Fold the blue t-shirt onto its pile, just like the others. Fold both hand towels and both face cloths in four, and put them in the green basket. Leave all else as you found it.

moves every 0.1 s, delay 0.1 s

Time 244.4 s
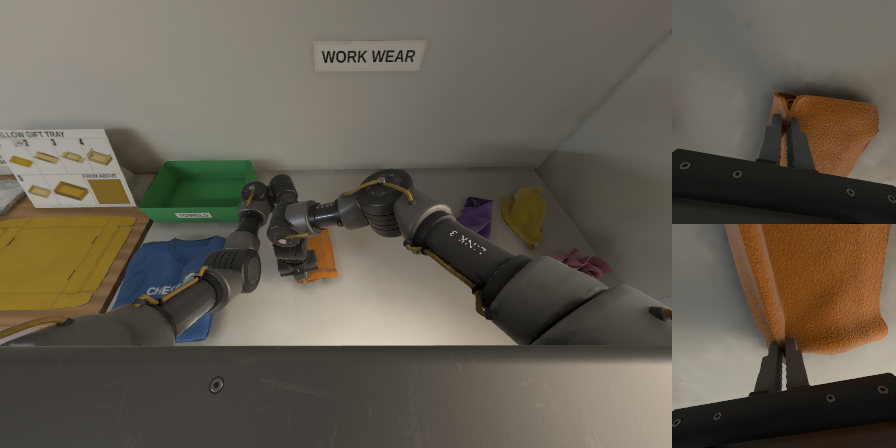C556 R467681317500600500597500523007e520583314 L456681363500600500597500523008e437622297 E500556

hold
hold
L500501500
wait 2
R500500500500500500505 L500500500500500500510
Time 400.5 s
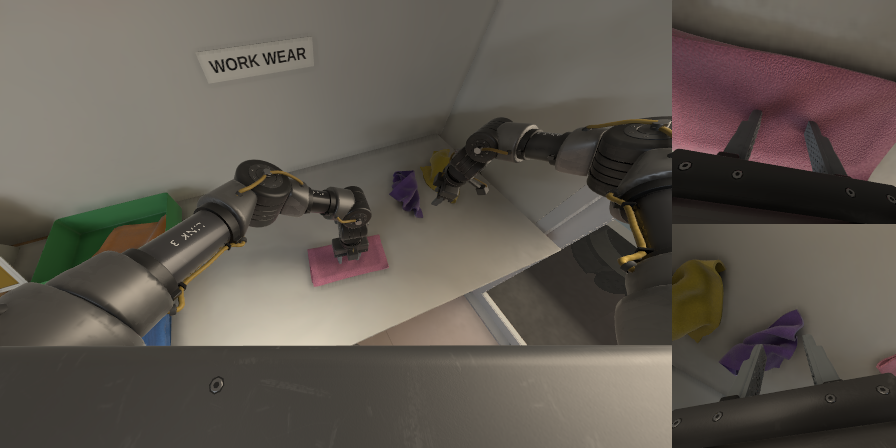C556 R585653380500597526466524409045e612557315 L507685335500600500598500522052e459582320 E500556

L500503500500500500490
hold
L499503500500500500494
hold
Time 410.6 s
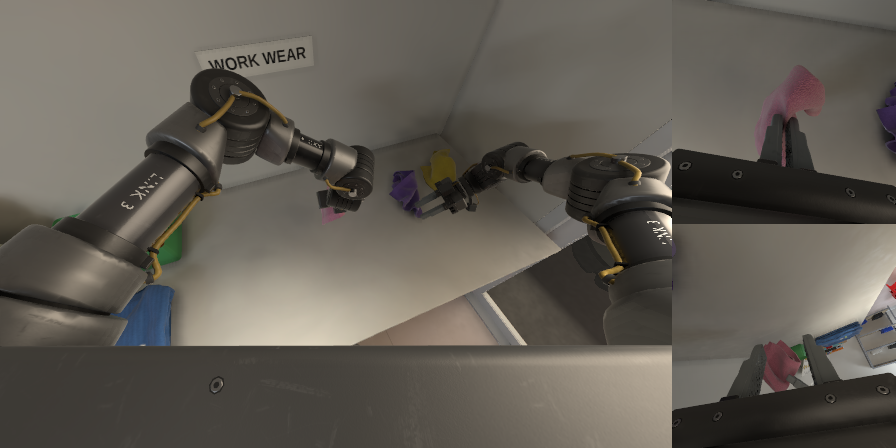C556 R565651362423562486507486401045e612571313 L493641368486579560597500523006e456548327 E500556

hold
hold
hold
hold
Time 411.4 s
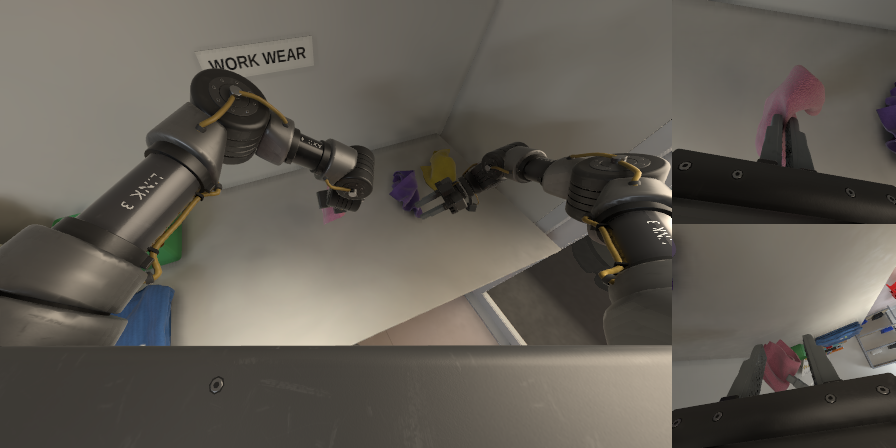C556 R565651362423562486507486401045e612571313 L493641367486579560597500523006e456548327 E500556

hold
hold
hold
L494500502500503500500e494495502
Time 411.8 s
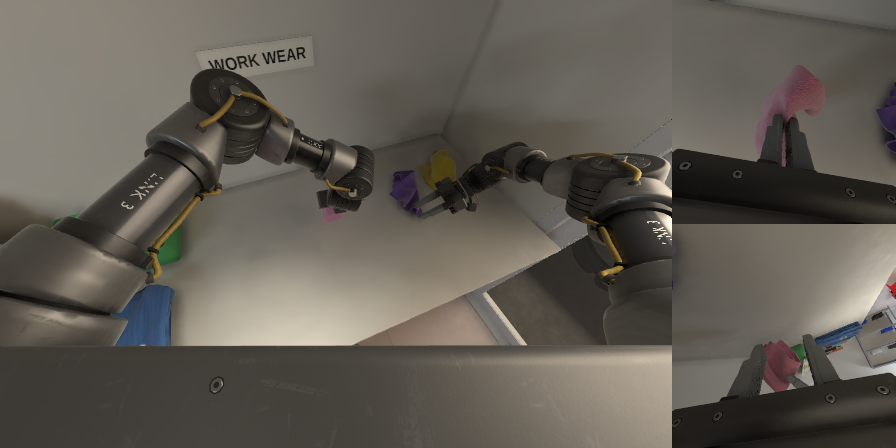C556 R565651362423562486507486401045e612571313 L493641367486579560597500523006e456548327 E500556

L487500505499506500500
L479499507499510501500
L475499508499513501500
L473500508498514501500
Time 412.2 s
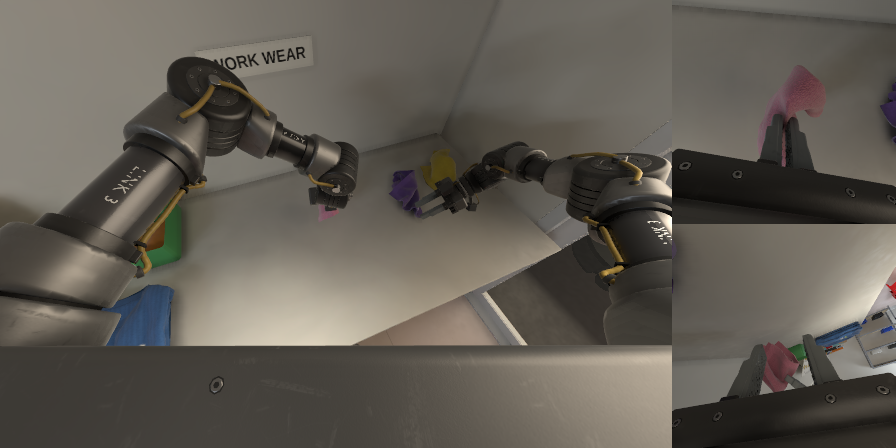C556 R565651362423562486507486401045e612570313 L486640370493579561600502510006e445544329 E500556

L474500508498514500500e452497505
L476499508498514500490e450501503
L478500507498514500500e451501499
L478500507498514501500e454503497
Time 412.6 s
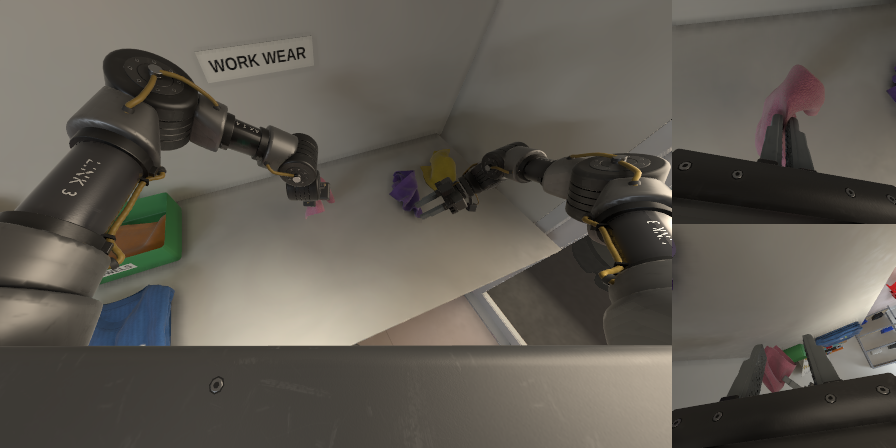C556 R565651362423562486507486401045e612571313 L476641373504581558599502490005e425544330 E500556

L479500506498514501500e454505494
L480500506498514501500e460504494
L481500505498514500500
L483500505498514500500e467503493
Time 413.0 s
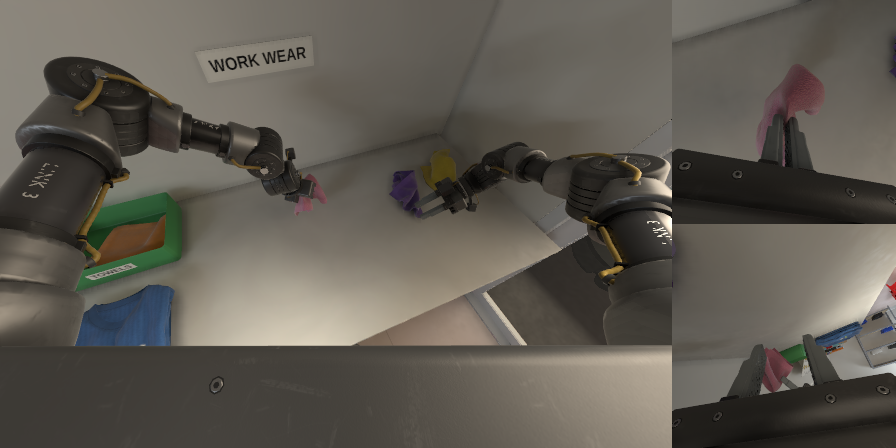C556 R565651362423562486507486401045e612570313 L467641376514583554596503471005e409545327 E500556

L485500504499514501500e467508490
L485501504499515501500e472507492
L485501504498515501500
L487500504498514501500
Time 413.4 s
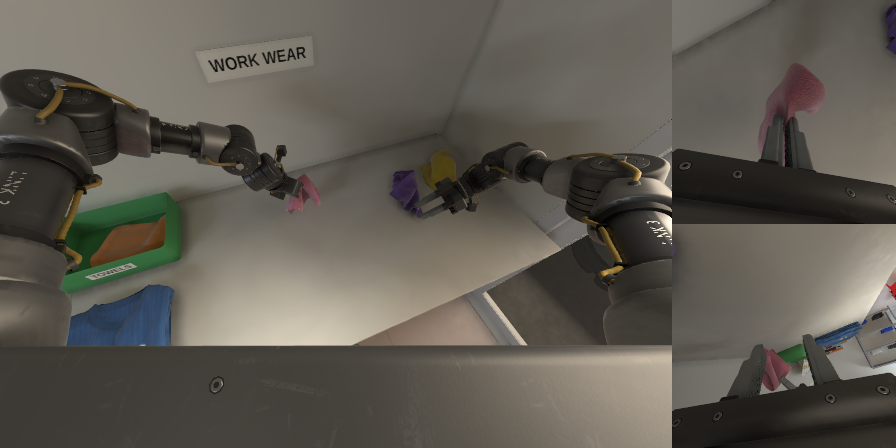C556 R565651362423562486507486401045e612571313 L461641378523584548587503452005e397547324 E500556

L489501503498514500500
L490501503498514500500e487503495
L490501503498514501500e486507494
L492501502498514501500
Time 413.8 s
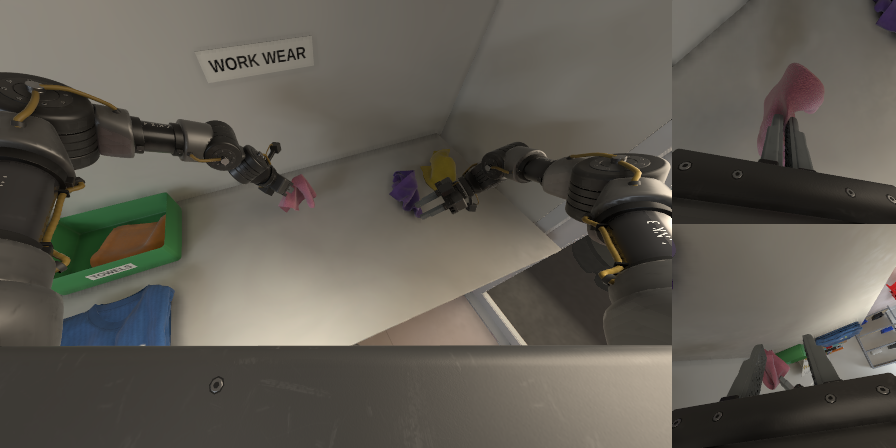C556 R565651362423562486507486401045e611571313 L456642379531586540576503435005e391548322 E500556

L493501501498514501500
R500500499 L494502501498514501500
L496501501499514501500
L498501500498514500500
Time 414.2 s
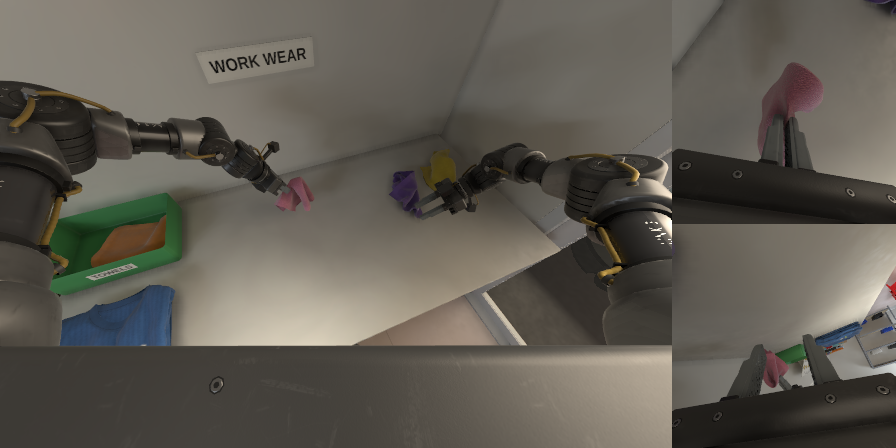C556 R565651362423562486507486401045e612571313 L454643380537587531562502421005e390549321 E500556

L498502500498513501500
L498506500499509502500
L500509499501505502500
L500506499501502501500
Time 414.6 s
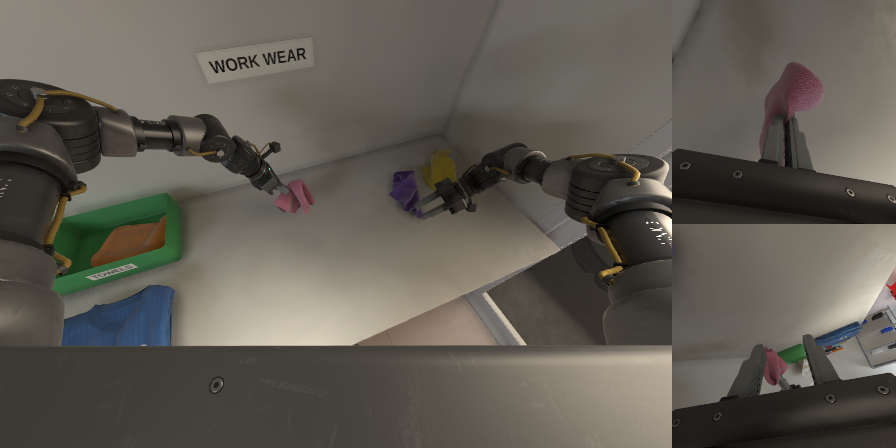C556 R565651362423562486507486401045e612571313 L453645380539589525551502414005e392549322 E500556

hold
L500499500500501500500
hold
hold
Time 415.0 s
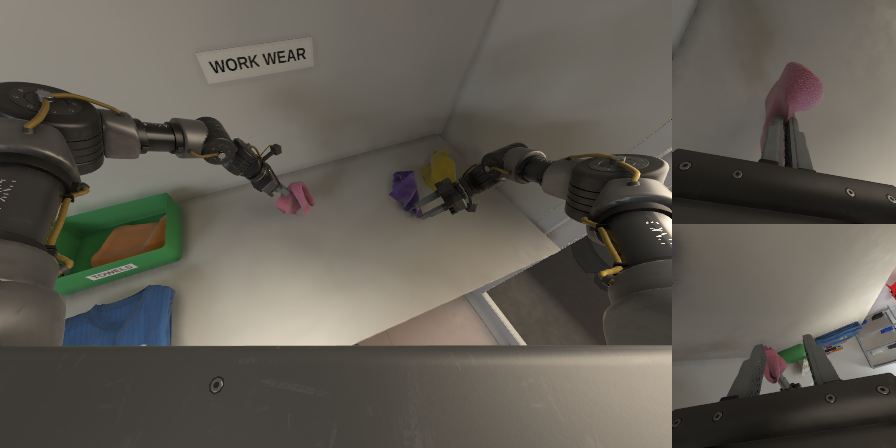C556 R565651362423562486507486401045e612571313 L453646380539589524550502413005e393550322 E500556

hold
L501507499502500502500
L501514498503500503500
L502516495505500504500e499516500
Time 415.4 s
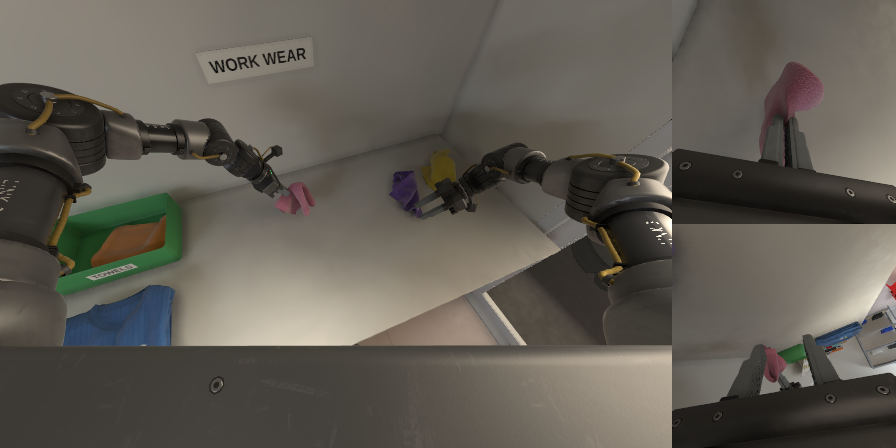C556 R565651362423562486507486401045e612571313 L454649380537589526550505414005e393551322 E500556

L503514494506500505500
L504513493507500505500
L505511492507500505500
L505512490508500506500
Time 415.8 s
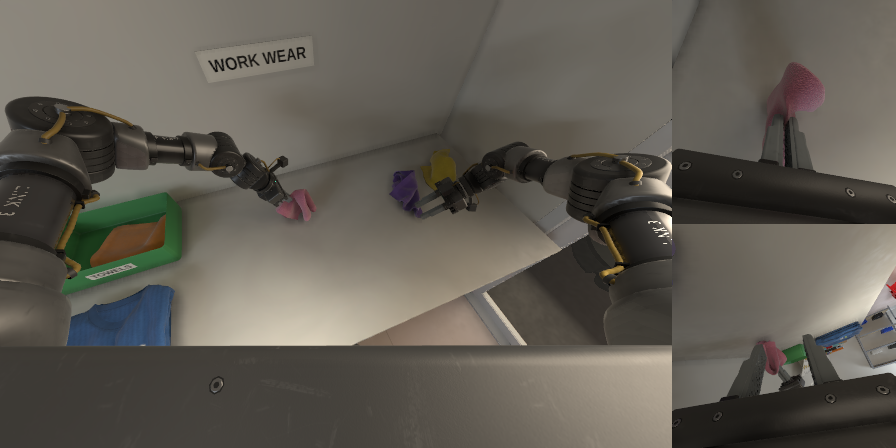C556 R565651362423562486507486401045e612570312 L455654377531589534550516415005e394555322 E500556

L506512489508500506500
L507512487508500506500e503514500
L508511487508500505500e502517499
L507511486508500505500e503517499
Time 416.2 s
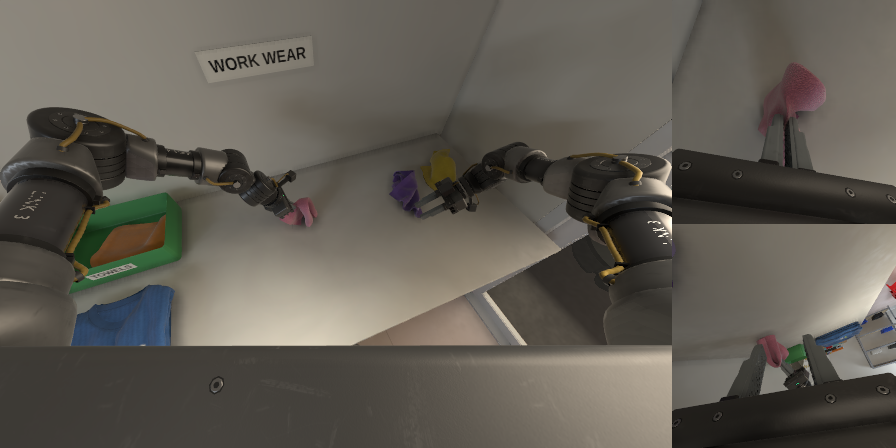C556 R565651362423562486507486401045e612571312 L458659372524586544548529417005e395560322 E500556

L507511486508500505500
L508512487508500505500
L508512487508500505500
L508513487507500504500
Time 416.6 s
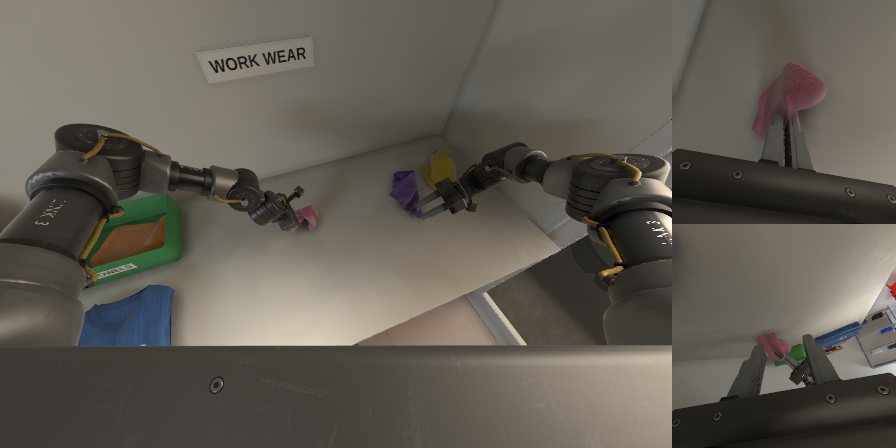C556 R565651362423562486507486401045e612571313 L461664366518582554545542421005e398566323 E500556

L507512487507500504500
L507512487507500504500e508521498
L507512487507500504500e505524496
L507512487507500504500e507523496
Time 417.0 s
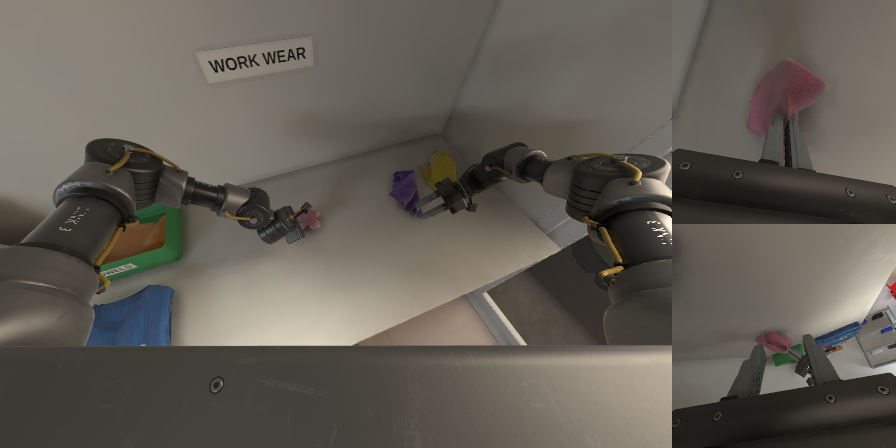C556 R565651362423562486507486401045e612571313 L464669361513578561543551426005e401574322 E500556

L507511487507500504500
L508511487506500503500
L507511488506500503500
L507511489505500503500
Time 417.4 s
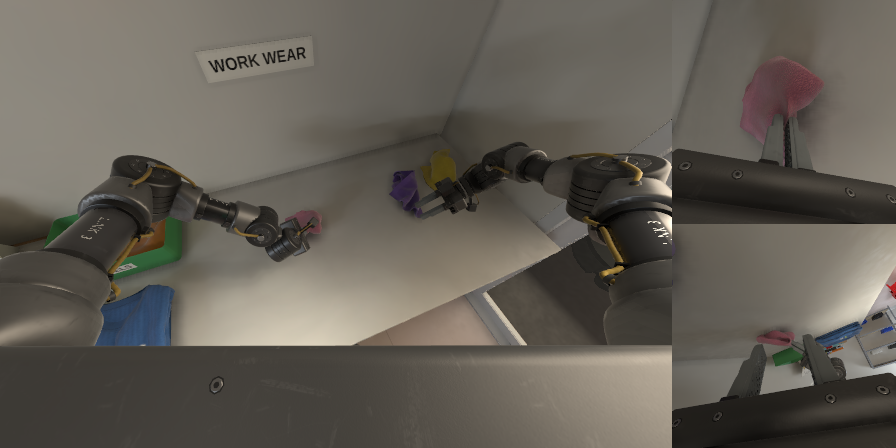C556 R565651362423562486507486401045e612571313 L467674356510573568540560430005e406581321 E500556

L505510490504500503500
L506509489504500502500
L506509489504500502500
L506508490504500502500
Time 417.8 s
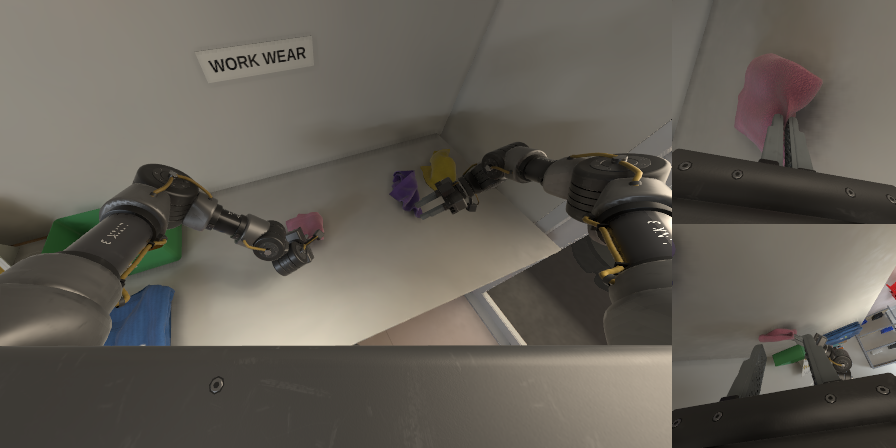C556 R565651362423562486507486401045e612571313 L470678351507569572538565434005e412586321 E500556

L505508490504500503500
L505507492
L503505495502500501500
L502502497
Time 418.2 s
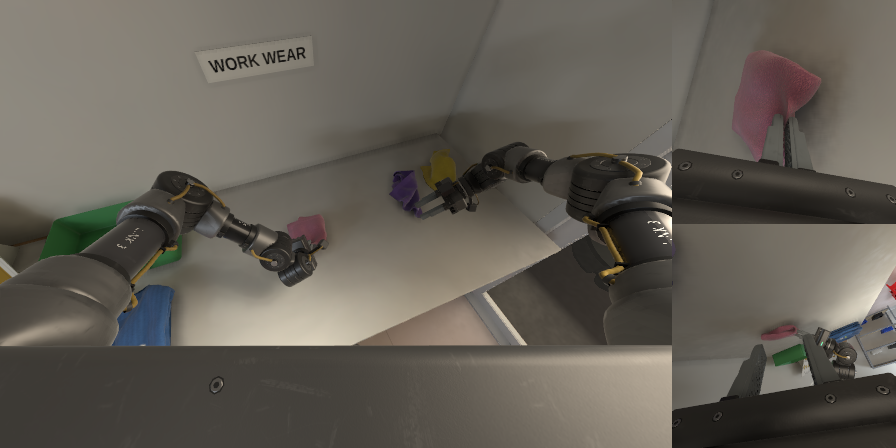C556 R565651362423562486507486401045e612571313 L472681348506566575537568437005e416589321 E500556

hold
hold
L499500500
L499500500500500500510
L499499500500500501507
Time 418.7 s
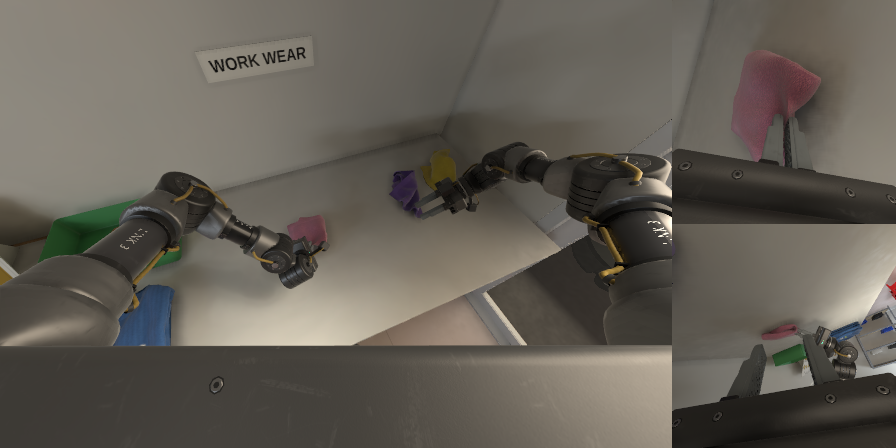C556 R565651362423562486507486401045e612571313 L472681348506566575537568437005e417589321 E500556

L500499500500500501518
L500498499
L500497498501500500514
L500497495
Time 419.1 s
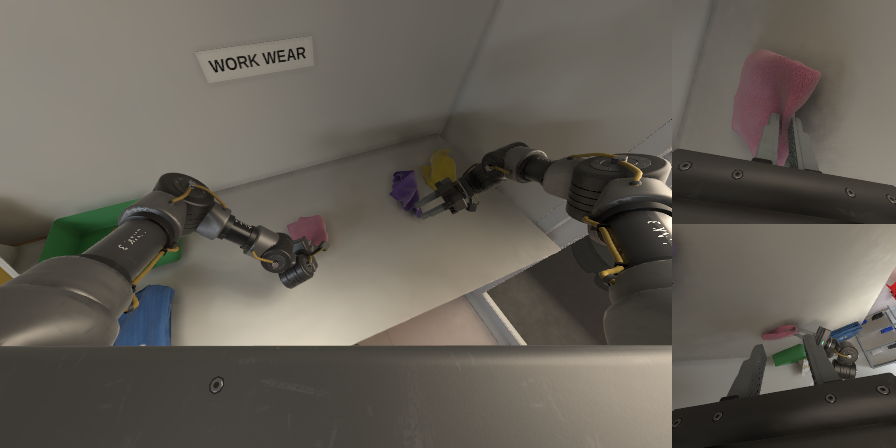C556 R565651362423562486507486401045e612571313 L472680347505566575536569437026e416589320 E500556

L500497491500500500504
L499496489
L499495488500500500504
L499491488
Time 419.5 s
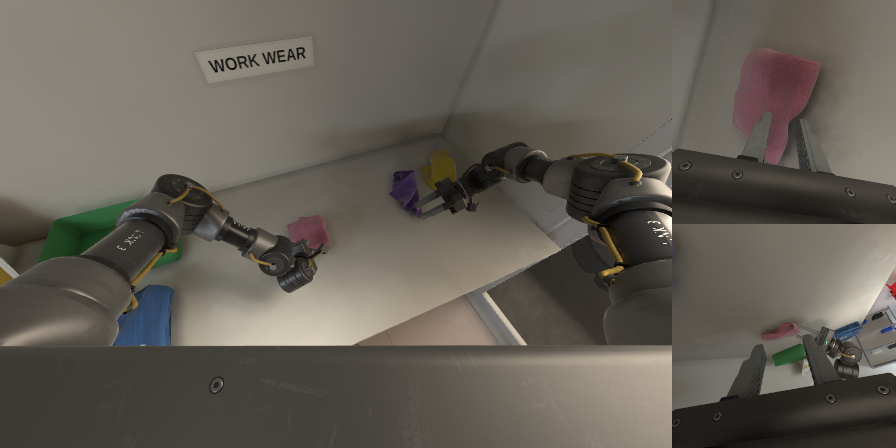C556 R565651362423562486507486401045e612571313 L472679343505566575536569437034e415590320 E500556

L499486489500500500504
L500485492497501501500
L501486495493503502500
L501488498492504503500
